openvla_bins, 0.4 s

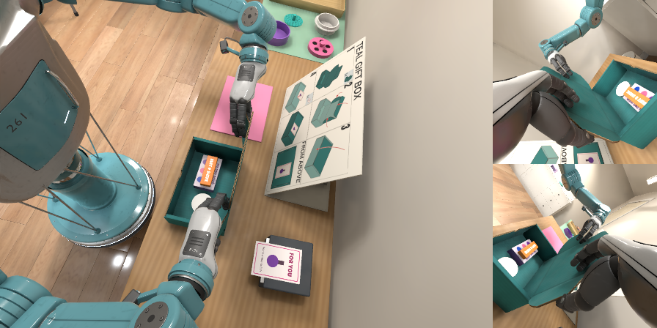R -57 119 497, 20 11 97, 13 -99 8, 56, tips 13 11 124, 21 82 125, 5 82 125. L -6 -98 606, 5 75 66, 25 -65 72, 56, tips 14 -11 125, 21 -81 126, 5 -82 126. Base. Camera 691, 12 -42 -90

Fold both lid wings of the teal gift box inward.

122 117 131 129 150 176 143 129 129 129 128 128 128 128 128 128 119 134 122 128 104 81 143 128 127 127 128 128 128 127 128 127 128 128 128
